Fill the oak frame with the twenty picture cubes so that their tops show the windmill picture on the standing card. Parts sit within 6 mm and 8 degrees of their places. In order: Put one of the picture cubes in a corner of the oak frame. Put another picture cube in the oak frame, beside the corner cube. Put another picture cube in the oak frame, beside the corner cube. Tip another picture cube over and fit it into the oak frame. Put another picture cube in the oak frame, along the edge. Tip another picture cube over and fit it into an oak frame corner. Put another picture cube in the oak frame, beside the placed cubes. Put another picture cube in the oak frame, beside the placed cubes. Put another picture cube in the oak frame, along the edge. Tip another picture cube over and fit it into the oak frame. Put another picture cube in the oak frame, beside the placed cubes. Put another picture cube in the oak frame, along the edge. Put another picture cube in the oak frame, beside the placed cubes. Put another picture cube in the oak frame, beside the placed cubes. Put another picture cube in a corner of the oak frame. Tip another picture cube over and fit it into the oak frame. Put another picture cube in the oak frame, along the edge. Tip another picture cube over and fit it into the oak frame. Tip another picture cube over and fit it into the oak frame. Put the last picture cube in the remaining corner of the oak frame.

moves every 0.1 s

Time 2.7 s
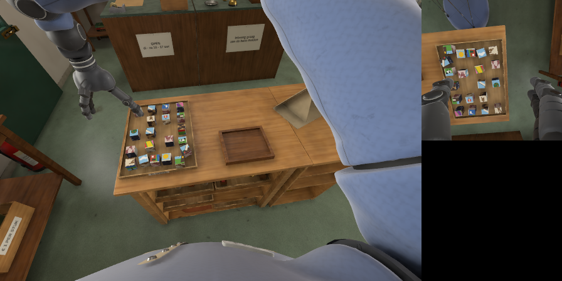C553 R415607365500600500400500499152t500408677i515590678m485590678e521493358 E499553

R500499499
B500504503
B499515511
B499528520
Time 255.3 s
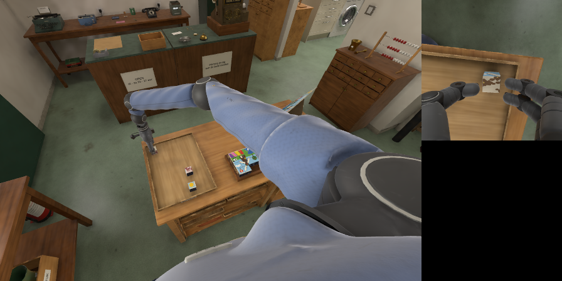C550 R408719419500600500457500590044t500466659i515533660m485533660e501591382 E472550

hold
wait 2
R501498499
hold
hold
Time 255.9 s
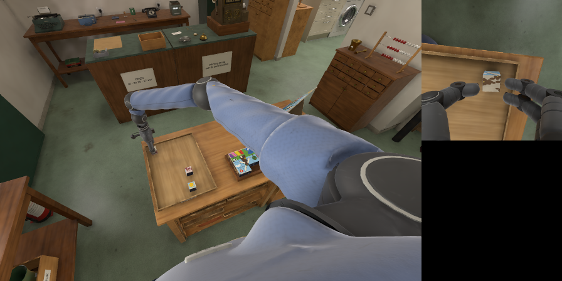C550 R408719419500600500457500590044t500466659i515533660m485533660e502591383 E472550

R500499498
hold
R500500498
R500506499
R501513499500499500500
R501512498
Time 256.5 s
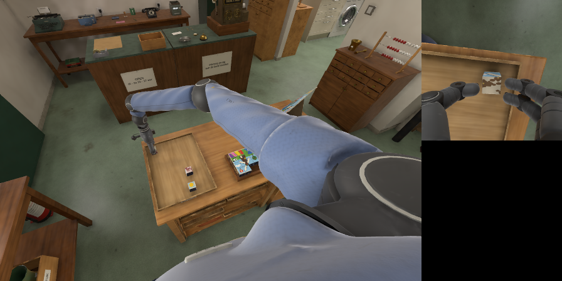C550 R408721419500600500457500590044t500466659i515533660m485533660e501593382 E472550

R500507499
hold
hold
hold
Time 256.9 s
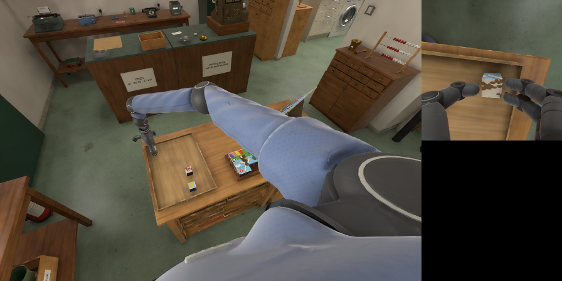C550 R408725419500600500456500590044t500466659i515533660m485533660e500594381 E472550

hold
Rt500506500i500496500m500496500
Rt500512500i500488500m500488500
hold
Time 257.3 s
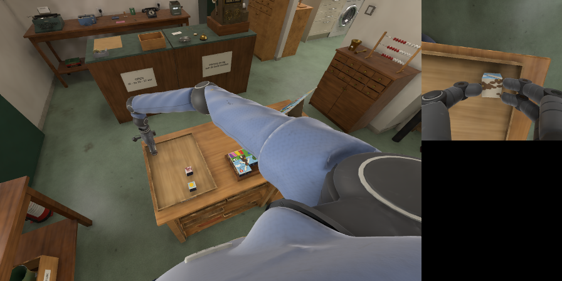C550 R408725419500600500456500590033t500472659i515528660m485528660e500594381 E472550

Rt500501499i500500499m500500499
Rt500502497i500501498m500501498
Rm500501498
R500498499t500503499i500498500m500498500
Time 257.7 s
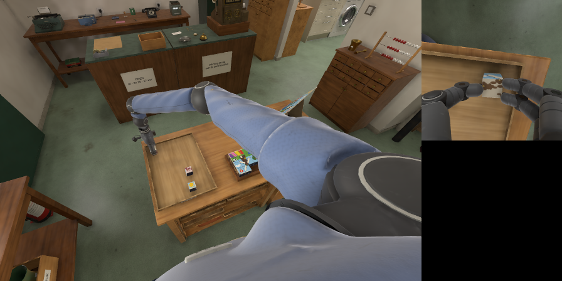C550 R408725419500600500456500590033t500473658i515528659m485528659e500594381 E472550

R500493498
R501486498500501500500t500503499i500497500m500497500
R505475498500502500500t500504499i500496499m500496499
R510466497499505501500t500504498e518484513
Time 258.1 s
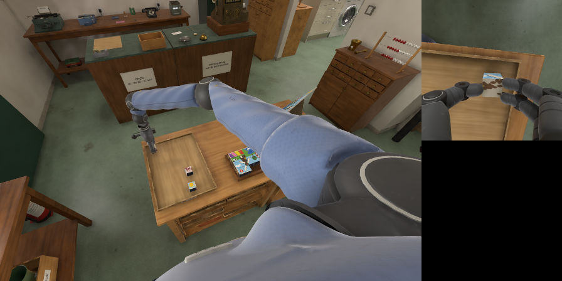C550 R410717419500600500459500591032t500473659i515527660m485527660e504591383 E472550

R517467496498508505500t500505498e537487518
R523475496496510509500t500506497i500495498m500495498
R526485497495511513500
R524494497495510516500
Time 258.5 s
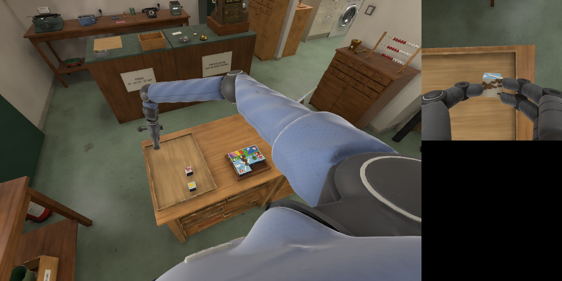C550 R419708418484599497473499596032t500473659i515527660m485527660e528589391 E472550

R522499496494509518500
R520499496495509520500e576536491
R520500496496509521500e578539484
R521501496497508522500
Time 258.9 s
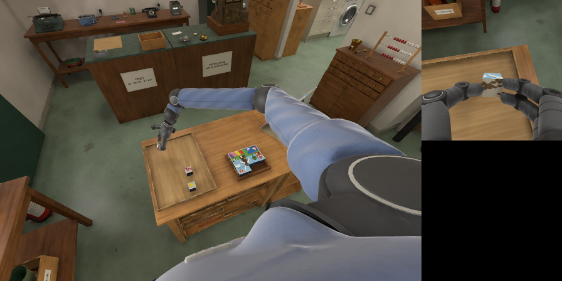C550 R427708416456590495486499599032t500473659i515527660m485527660e561601389 E472550

R521500497497508522500
R521501497498509523500
R521502496499509524500
R522503495500509525500
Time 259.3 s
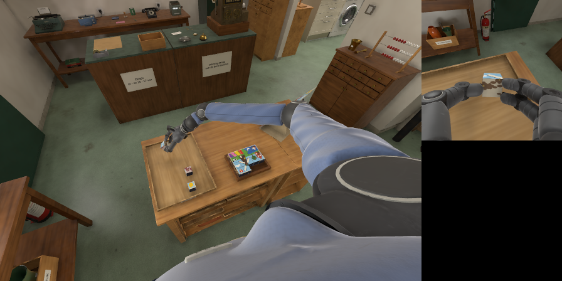C550 R435708415429571500500500600032t500473659i515527660m485527660e590613378 E472550

R522504496501510525500
R523508495502510524500e544528461
R523511495503510523500
R521513495503510520500
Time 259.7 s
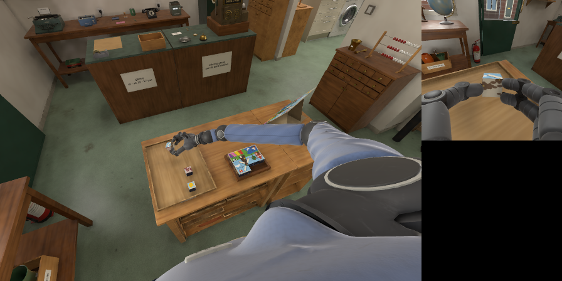C550 R444711414411544513514500599032t500473659i515527660m485527660e609624362 E472550

R520518495503510516500
R515518496503508512500
R508514496502505507500
R503507498
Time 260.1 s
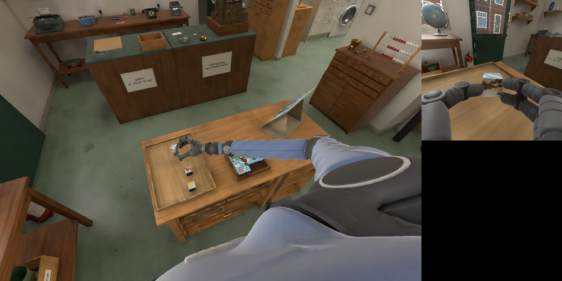C550 R449717414408531522524500597032t500473659i515527660m485527660e614634351 E472550

hold
R500500499
hold
hold
hold
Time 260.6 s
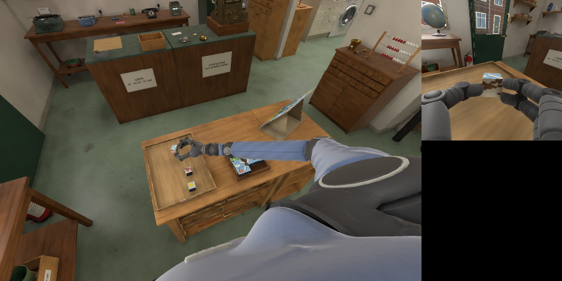C550 R449718414408531523524500597032t500473659i515527660m485527660e614635350 E472550

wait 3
R499499499
hold
R499498499
hold
R500499499
R500504498
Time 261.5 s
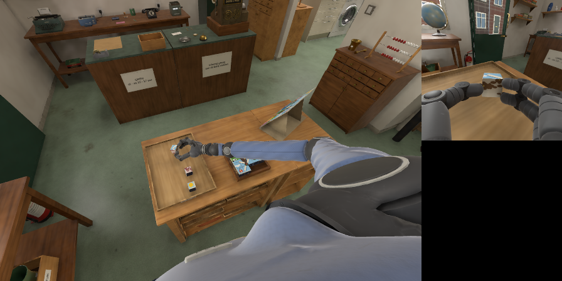C550 R449718414408531523524500597032t500473659i515527660m485527660e614635350 E472550

R499510498
R499514498
R499514498e492507499
R500512499e493505500
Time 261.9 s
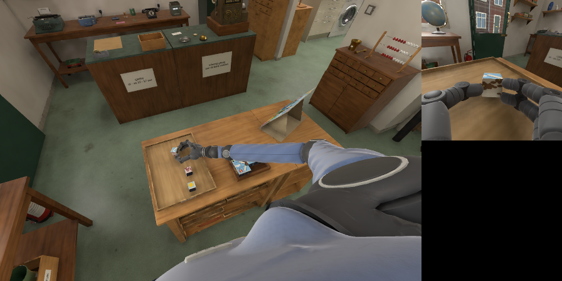C550 R449725414408531523524500597032t500473659i515527660m485527660e611637349 E472550

R500507499e495503500
hold
hold
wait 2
Rt500503499i500497499m500497499
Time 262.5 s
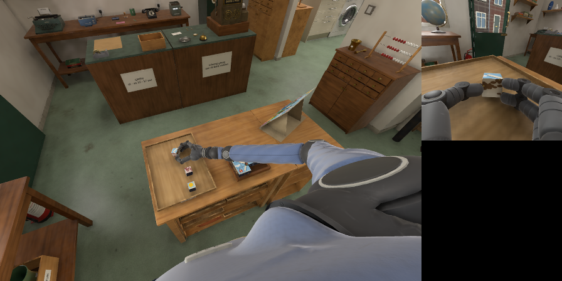C550 R449726414408531523524500597032t500473659i515527660m485527660e610638349 E472550

Rt500501500i500499500m500499500
Rt500498500i500502500m500502500
Rt500497500i500503500m500503500
Rt500495500i500505500m500505500
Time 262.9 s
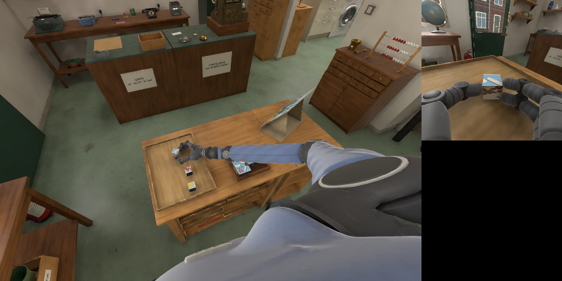C550 R449726414408531523524500597036t500471659i515529660m485529660e610638349 E472550

Rt500491504i500508504m500508504
hold
Rt500494503i500505503m500505503
hold
hold
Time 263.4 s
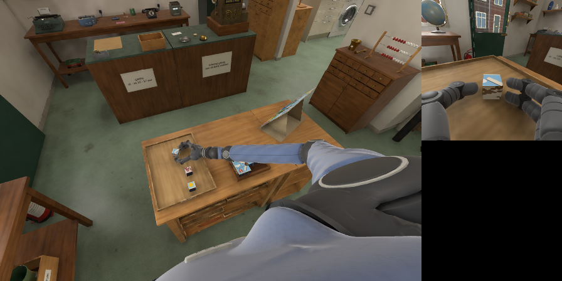C550 R449726414408531523524500597052t500462663i515537664m485537664e610638349 E472550

Rt500499500
hold
R499496499
R499491499
R500484499500499500500
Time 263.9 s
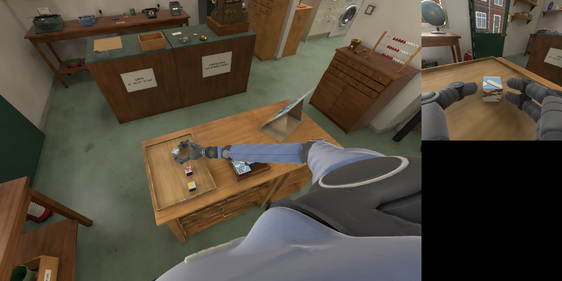C550 R449724414408531523524500597053t500462663i515537664m485537664e611638349 E472550

R500475499499498498500
R499471500499494495500
R498474501499488491500
R499483501499483486500
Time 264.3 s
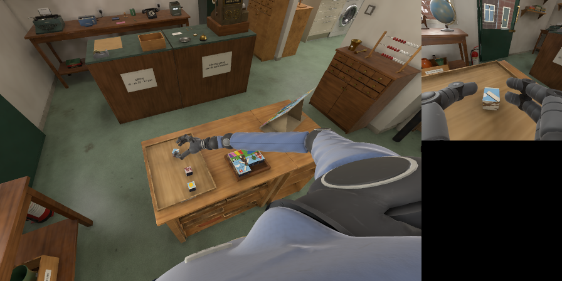C550 R448714414409540511512499599053t500462663i515537664m485537664e613629356 E472550

R497490502499479483500e478474534
R497494502500477481500e467484530
R498495501501477481500e461483531
R497495500502478482500e456475536
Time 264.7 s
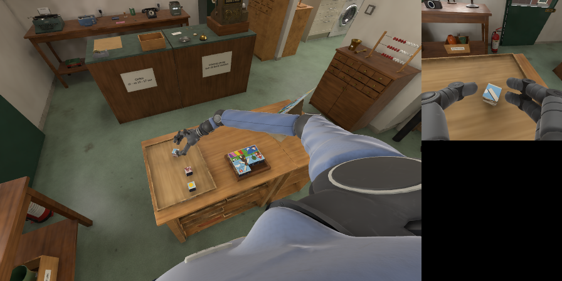C550 R448712414423562485479499598053t500461663i515537664m485537664e603620368 E472550

R497496500503479483500e452470538
R496496501506478482500
R496496500507477482500
R495496499510475481500
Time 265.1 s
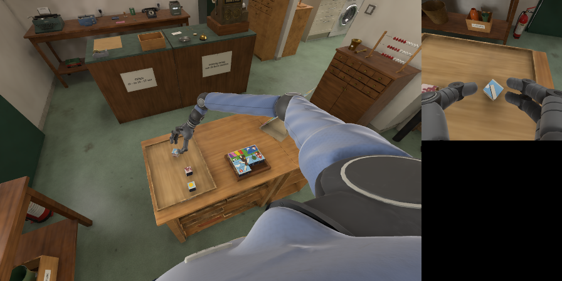C550 R448712414448580470448499586053t500461663i515537664m485537664e583607383 E472550

R495497499513472480500
R495496499516471480500
R495496499518470481500
R496500498519471484500e445471512
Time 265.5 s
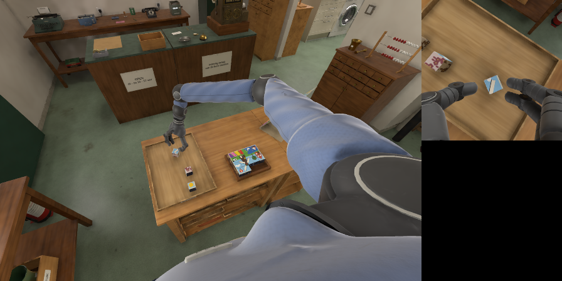C550 R447712414479595475420498560053t500461663i515537664m485537664e558593392 E472550

R497505497519473487500
R498509497517478490500
R498512498514483493500
R499512498509489496500
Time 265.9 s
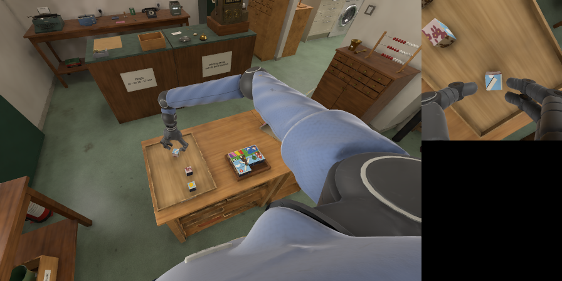C550 R447717414499600497404500527053t500461663i515537664m485537664e546587394 E472550

R499508498505495498500
R499504498502498499500
hold
hold
